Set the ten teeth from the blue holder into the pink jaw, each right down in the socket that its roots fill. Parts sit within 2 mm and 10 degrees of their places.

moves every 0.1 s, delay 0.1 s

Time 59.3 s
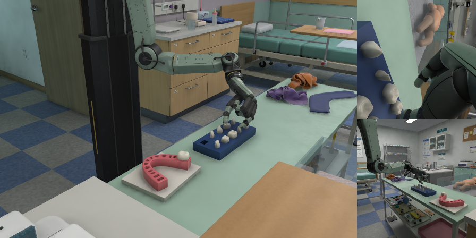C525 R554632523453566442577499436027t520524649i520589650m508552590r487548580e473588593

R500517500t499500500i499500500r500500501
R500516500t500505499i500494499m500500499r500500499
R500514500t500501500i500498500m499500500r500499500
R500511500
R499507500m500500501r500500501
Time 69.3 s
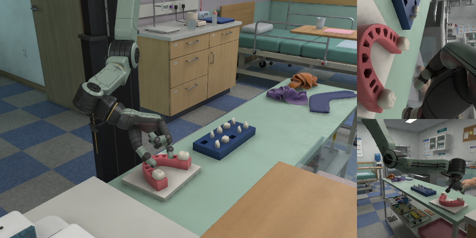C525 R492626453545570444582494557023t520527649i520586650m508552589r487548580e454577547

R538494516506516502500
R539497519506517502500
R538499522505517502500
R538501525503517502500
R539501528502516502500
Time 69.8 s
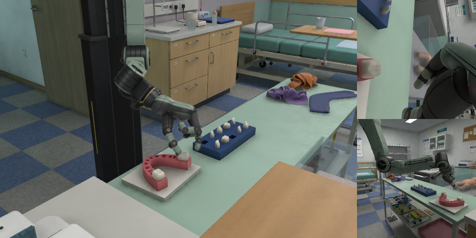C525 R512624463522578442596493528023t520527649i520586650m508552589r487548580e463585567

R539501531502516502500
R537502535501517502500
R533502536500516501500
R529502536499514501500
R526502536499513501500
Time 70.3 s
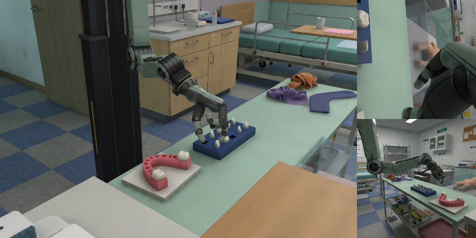C525 R531625481500580441600497496023t520527649i520586650m508552589r487548580e465589587

R523501536499512501500
R521501536498512501500
R520502536498511501500
R517502536498511501500
R515502536498511501500
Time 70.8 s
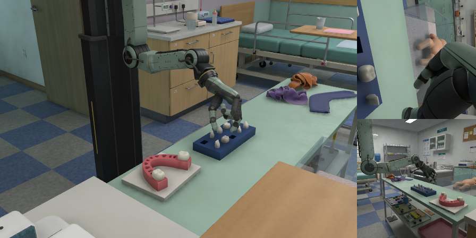C525 R541625499485579440597500475023t520527649i520586650m508552589r487548580e460589598

R513502537498511502500
R512502537497511502500
R511502537496511501500
R510503539496511501500
R509503540496512502500
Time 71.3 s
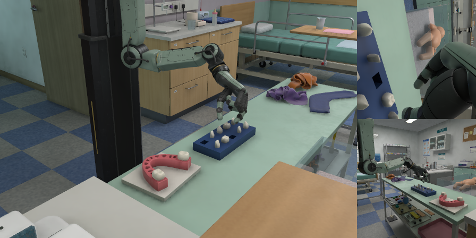C525 R549626522468573440588499453023t520527649i520586650m508552589r487548580e458589598

R507505538496512502500
R506507535496511502500
R504510527497508502500
R502511516498505502500
R500509507500503501500
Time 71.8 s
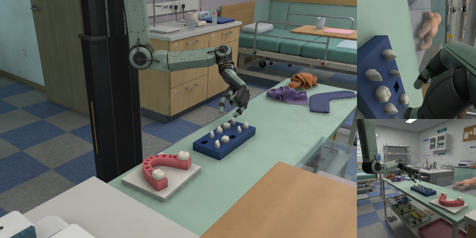C525 R552629539456568441579497438023t520527649i520586650m508552589r487548580e465589596

hold
hold
R500505499t500501500i500499500
R500511500t500502500i500498500
R500515500t501507499i501493499m500500498r500501498
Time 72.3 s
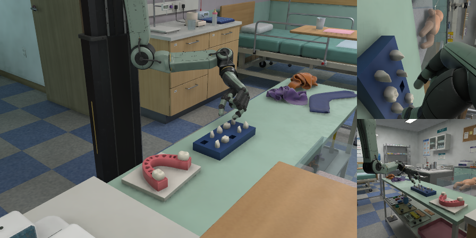C525 R551633541454567442577497436023t520527649i520586650m508552589r487548580e467589596

R500517500t500501500i500499500m500501500r500501500
R499516499r500500501
R499513500i499502500m500500501
R500509500m500500501
R500506500
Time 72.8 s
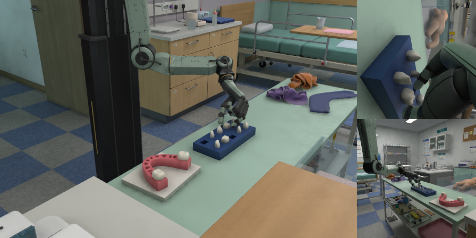C525 R551641541454567442577497436020t520529649i520584650m508552589r487548580e467589596

R500503500
R500502500
hold
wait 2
Rt499503500i500498500
R500501500t500505500i501496500
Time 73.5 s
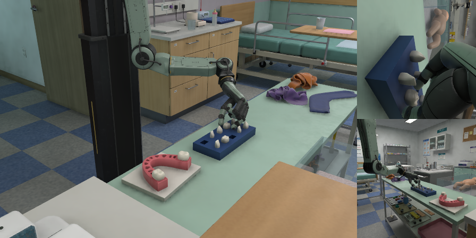C525 R551642541454567442577497436021t520529649i520584650m508552590r487548580e467589596

hold
Rt500504500i500496500
Rt500504500i500497500
Ri500496500
Rt500499500i500496500
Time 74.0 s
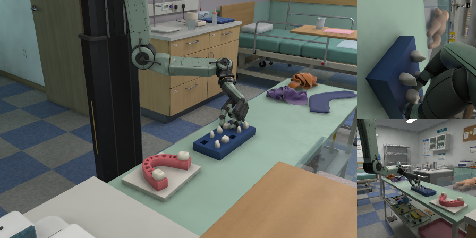C525 R551643541454567442577497436012t520535649i520579650m508552590r487548580e467589596

Ri500496500
Ri500496500
R500499500i501496500
R500496500t500501500i500499500
R499494500t500506499i500497499m500500499r500500499
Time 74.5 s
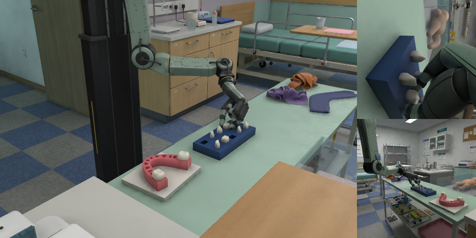C525 R552642541454567442577497436011t520533649i521574650m508553590r487548580e467589596

R499491500t501510498i501494498m500499496r500500496
R500487500t501511497i502491497
R500483500m500500496r500500496
R500481500i501490498m500500496r500500497
R500483500m500500496r500500497
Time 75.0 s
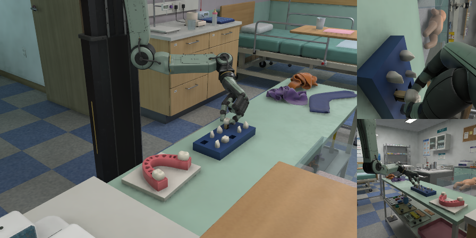C525 R551636541454567442577497436008t520536648i522574650m508552586r487548576e466589596

R500485500i501490497m500500496r500500497
R500490500m500500496r500501497
R501494500
Rt501510498i501491497m500500496r500501497
R500499500
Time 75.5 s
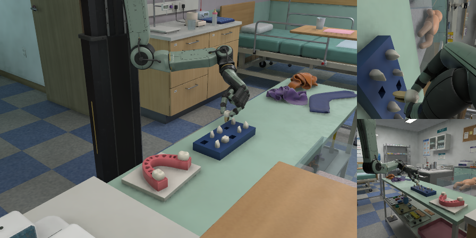C525 R551629541454567442577497436008t520536648i521573650m508552579r487549571e466589596

hold
Rm500502499r500502498
R500499499
R499493494501498500500
R498487487502496500500
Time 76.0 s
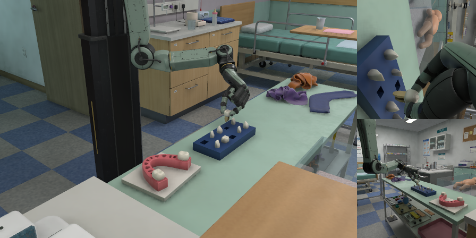C525 R551629541454567442577497436009t520536648i521573650m508554576r487551567e467589596

R495486475503493499500
R492488464504490498500
R490491459505488498500
R489494459504488498500
R488496461503488498500
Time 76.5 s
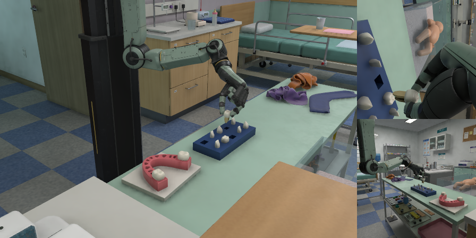C525 R548623523466573441587501450009t519536648i521573650m508554576r487552567e460589597

R487498463503489498500
R485498464502489498500
R484498464501489498500
R482499465501490498500
R481499466501490498500
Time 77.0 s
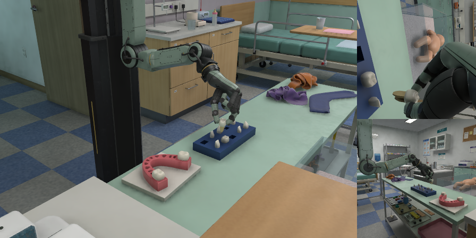C525 R541622505480577439595500468009t519536648i521573650m508554576r487552567e458589599

R479498467501489499500
R477498467501489499500
R475499467501489499500
R473499468500488499500
R470499469500487499500
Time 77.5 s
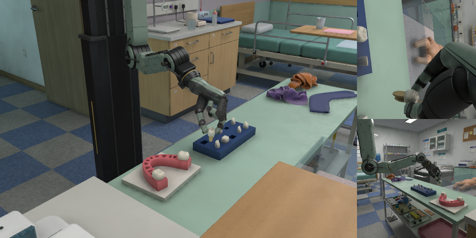C525 R530621486495579439599498489009t519536648i521573650m508554576r487552567e462589595

R467499470499486499500
R464499471498486498500
R460499472498485498500
R456499474498483499500
R454499477496483499500
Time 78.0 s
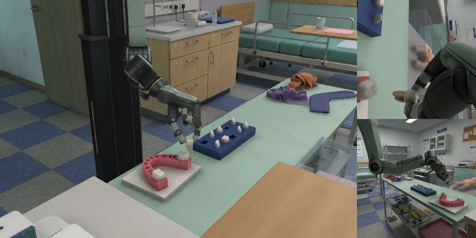C525 R509620469518576438598494520009t519536648i521573650m508554576r487552567e463588581

R455500481495483499500
R457502485495483499500
R463505488495485499500
R471509491496489500500
R482513495497493500500
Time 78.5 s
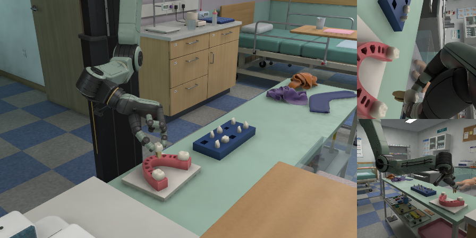C525 R486621460540569439587494550009t519536648i521573650m508554576r487552567e455583562

R491512498499496500500
R497507499500498501500
hold
R500500501
hold
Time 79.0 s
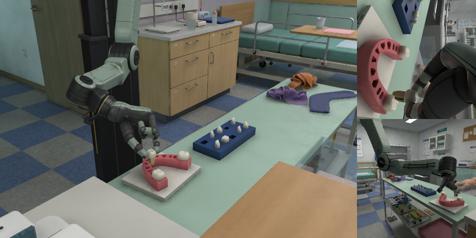C525 R483625459544567440583495555009t519536648i521573650m508554576r487552567e453581557

R500501501
R501505500500501501500
R501509500
R500511500500501500500
R500512500
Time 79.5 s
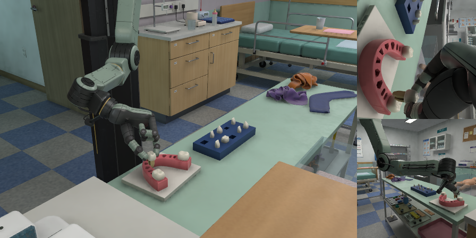C525 R483627459542568440584496554009t519536648i521573650m508554576r487552567e453581557

R500511501
R500509500
R500509500
R500509500
R500509500
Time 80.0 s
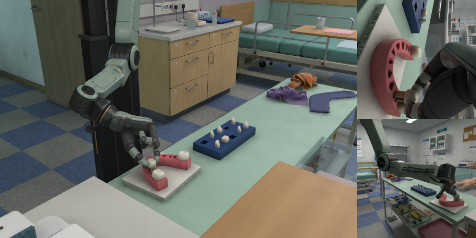C525 R483634459542568440584495554009t519536648i521573650m508554576r487552567e453581557

R500509500
R500508500
R500505500
R500503501
R500502501
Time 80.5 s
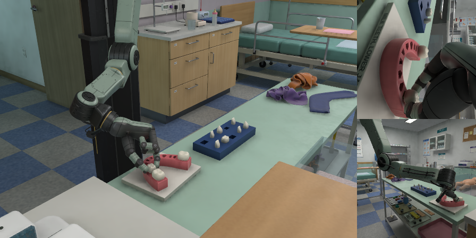C525 R483638459542568440584495554009t519536648i521573650m508554576r487552567e453581556

R500501500
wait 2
R500500500t501506499i501495499
R500501500t500501500i500499500
Rt500499500i500501500
hold
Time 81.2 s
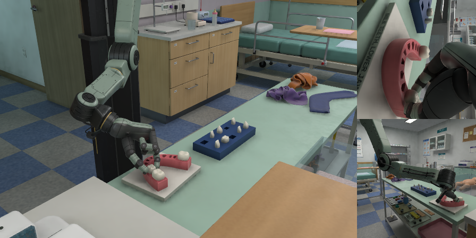C525 R482638459542568440584495554010t519535649i521574650m508554576r487552567e453580556

Rt500499500i500501500
Rt500499500
Rt500496500i499504500
Ri499506500m500501504r500498505
Rm500498508r500497507
R500499500m500496507r500498509
R500497500m500499507r500499507
R500491501
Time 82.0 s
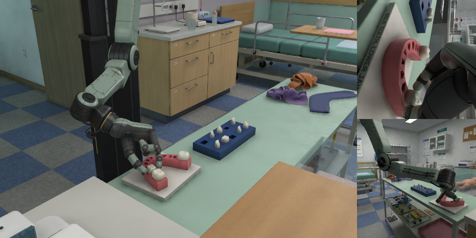C525 R482638459542568440584495554017t519530649i520581650m508552583r487549574e453580556

R501484501m500502504r500500502
R506476503501502500500m500500503r500500501
R514471507503505500500r500500501
R527476515504509501500
R539485522505513502500
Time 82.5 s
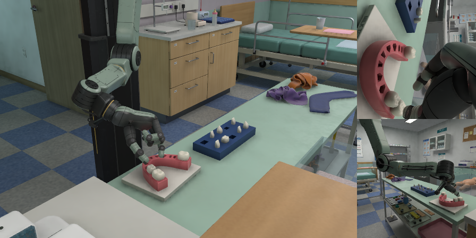C525 R485628460540569440586495550018t519530649i520582650m508552589r487548579e454582560

R545492526505515502500
R547497528505516501500
R546500529504516501500
R545501530503516501500
R542501529501515501500
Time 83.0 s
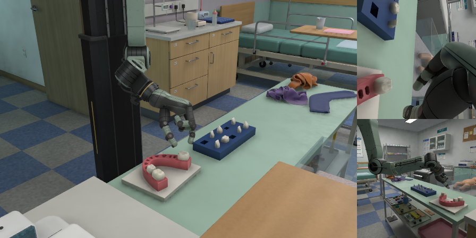C525 R508624474518577439597495523018t519530649i520582650m508552589r487548580e463588583

R538501528500513500500
R535502527500512500500
R532502527500511500500
R530501527500510500500
R529501527500510501500
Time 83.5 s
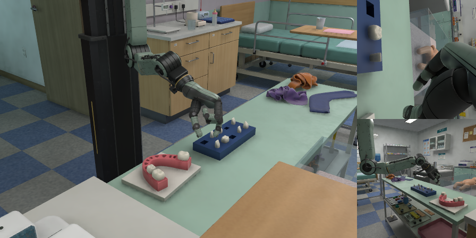C525 R527625488501578438600497499018t519530649i520582650m508552589r487548580e461589598

R529502527499510501500
R529502528499510500500
R527502528499510500500
R525501528498510501500
R525501529498510501500
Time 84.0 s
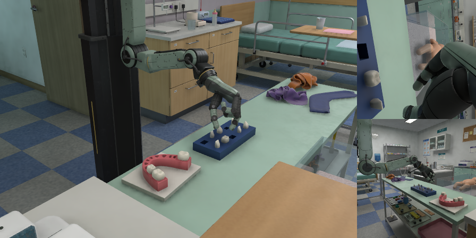C525 R544626504486577438597499477018t519530649i520582650m508552589r487548580e458589600

R525502530498510501500
R524502531498511501500
R524501532497511501500
R525502534497512501500
R526503537496513501500
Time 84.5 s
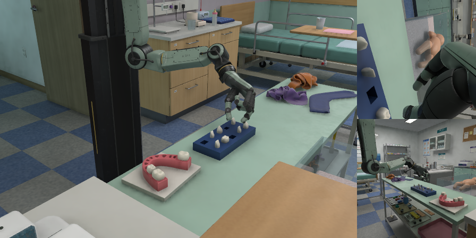C525 R557626521471573438590500457018t519530649i520582650m508552589r487548580e464589595

R526505537495513502500
R524507535496512502500
R517510527497509501500
R510512516498505501500
R504508507
